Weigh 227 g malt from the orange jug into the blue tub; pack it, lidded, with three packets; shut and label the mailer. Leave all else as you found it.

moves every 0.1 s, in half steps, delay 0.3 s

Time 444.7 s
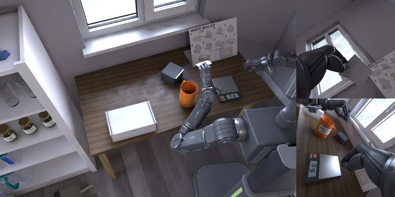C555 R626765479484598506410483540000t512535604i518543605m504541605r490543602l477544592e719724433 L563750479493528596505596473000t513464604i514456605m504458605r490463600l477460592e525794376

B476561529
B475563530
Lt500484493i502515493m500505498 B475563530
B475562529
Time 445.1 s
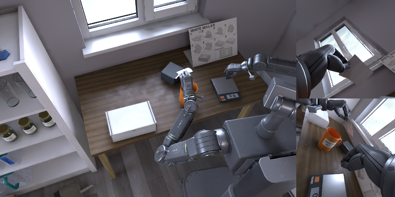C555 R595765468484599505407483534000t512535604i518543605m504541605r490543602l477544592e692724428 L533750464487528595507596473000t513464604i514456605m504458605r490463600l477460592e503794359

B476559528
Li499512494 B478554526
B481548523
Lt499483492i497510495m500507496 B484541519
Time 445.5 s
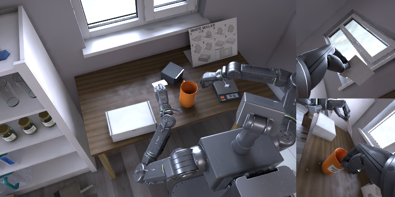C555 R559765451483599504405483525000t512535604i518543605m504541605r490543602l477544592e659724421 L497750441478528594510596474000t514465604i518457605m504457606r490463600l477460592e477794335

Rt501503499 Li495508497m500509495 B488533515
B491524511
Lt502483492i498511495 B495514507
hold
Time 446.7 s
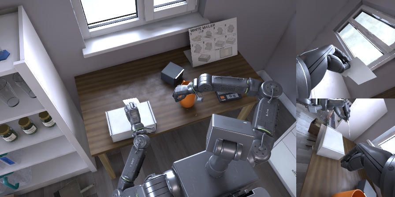C555 R524765431483599502403483516000t512535604i518543605m504541605r490543602l477544592e626724410 L464750416470528591512596475000t513465604i521459605m505456606r490463600l477460592e453794307

hold
R474508501500498500500 L501508497
R446518503501494502500 L501520497t503483493m499509495
R415532507501492502500 L502534499
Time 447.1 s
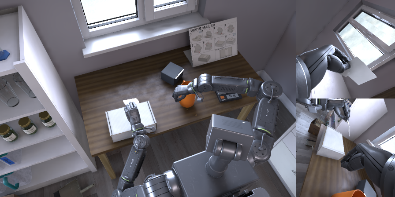C555 R524765431483599502403483516000t512535604i518543605m504541605r490543602l477544592e626724410 L464750416470528591512596475000t513465604i521459605m505456606r490463600l477460592e453794307

R396538509502490504500 L500542500
R387542508502490504500e392522528 L502546499m501507496
R383542508502490504500 L502550499
R384542507502490504500 L501546497
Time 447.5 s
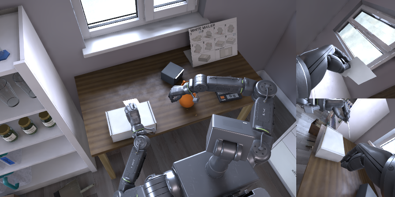C555 R517768432483598501402483514000t512535604i518543605m504541605r490543602l477544592e619725413 L464753416470528591512596475000t513466604i521459605m503457606r490463600l477460592e455796306

R387540508502490504500 L502542499
R404534507502492504500 L502532499t504482492i496511494e516508488
R425526504502494504500 L502524499
R455516503 L502512499
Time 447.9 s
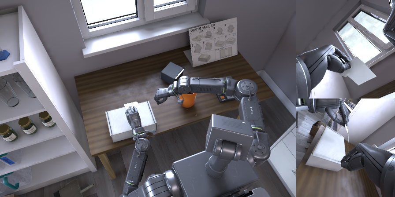C555 R497775433481598501402481507000t512535604i518543605m504541605r490543602l477544592e600730417 L464762416470528591512596475000t513466604i521459605m503457606r490463600l477460592e460799302

R480506500
hold
Li494512494m501508495
hold
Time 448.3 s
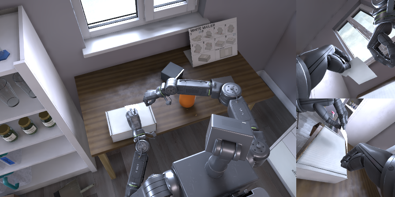C555 R482780435480598500402480503000t512535604i518543605m504541605r490543602l477544592e586735416 L464767416470528591512596475000t514466604i522459604m503457606r490463600l477460592e463800300

L501500497
hold
hold
L503520497499502503500
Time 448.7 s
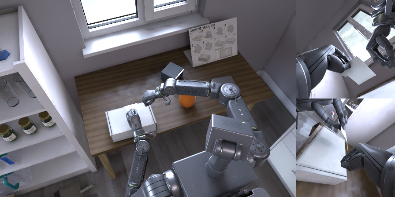C555 R482781435479598500402479503000t512535604i518543605m504541605r490543602l477544592e585736416 L464767416470528591512596475000t514465604i519458605m503457605r490463600l477460592e463800300

L502542495497504503500
L503560492493504503500i499513494m501506497
L502564490491502500500
L506562489490500498500
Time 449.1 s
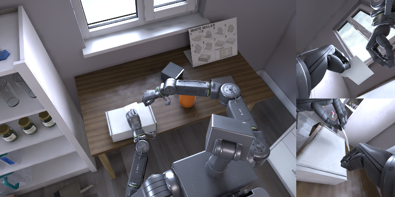C555 R482781435479598500402479503000t512535604i518543605m504541605r490543602l477544592e585736416 L464768416470528591512596475000t513465604i517457605m503458605r490463600l477460592e464800300

L505556487488500497500e506500480
L505544487485500496500
L505536487482500495500
L505528487481500493500
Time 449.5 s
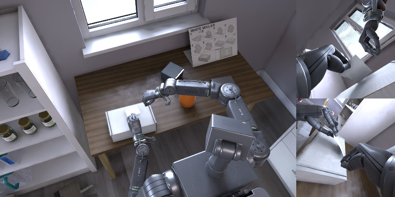C555 R482781435479598500402479503000t512535604i518543605m504541605r490543602l477544592e585736416 L464778414471532590511595470000t514465604i515457605m504458604r490463600l477460592e467802295

L505524487480500494500t502483493
L504516489
hold
Lm499504498
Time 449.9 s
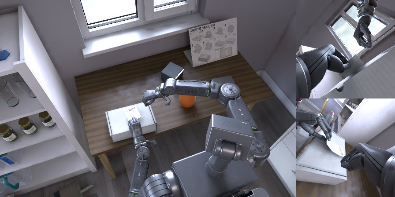C555 R482781435479598500402479503000t512535604i518543605m504541605r490543602l477544592e585736416 L465786412472541587514591462000t514465604i515457605m504459604r490463600l477460592e466801292

hold
hold
Lt501483493m501503499r501503499
hold
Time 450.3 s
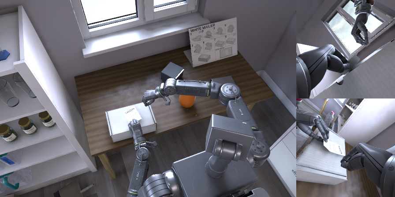C555 R482781435479598500402479503000t512535604i518543605m504541605r490543602l477544592e585736416 L465788411473547584515589456000t514465604i515457605m504459604r490462601l477460592e464799291

hold
L504500498
hold
Lt500483492
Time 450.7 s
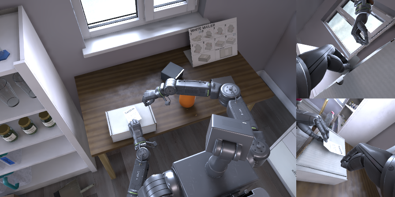C555 R482781435479598500402479503000t512535604i518543605m504541605r490543602l477544592e585736416 L465788411473547584515588456000t514465604i515457605m504459605r490462601l477460592e464799291

L502498499
hold
hold
L500486500510500502500
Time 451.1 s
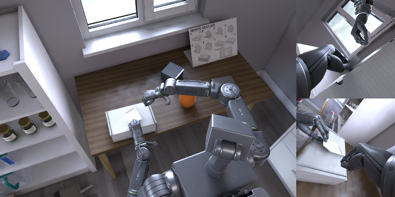C555 R482781435479598500402479503000t512535604i518543605m504541605r490543602l477544592e585736416 L465788411473547584515589456000t514465604i515457605m504459605r490462601l477460592e464800291

L499476503519500507500t499483493m500502499r501503498
L500468504523500507500
L501466506520500506500i501514493r500499500
L500464509515500504500
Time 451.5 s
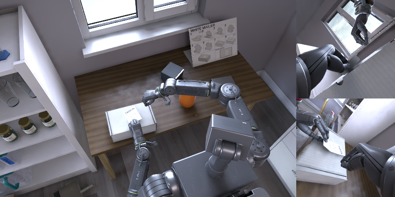C555 R482781435479598500402479503000t512535604i518543605m504541605r490543602l477544592e585736416 L465788411473545585515589457000t514465604i515457605m504459605r490463601l477460592e464800291

L497462512511500504500i500514494m500505498r499497501
L497458512510500502500i499511495m500506497
L497456512508500503500
L497456512507500501500i497509496
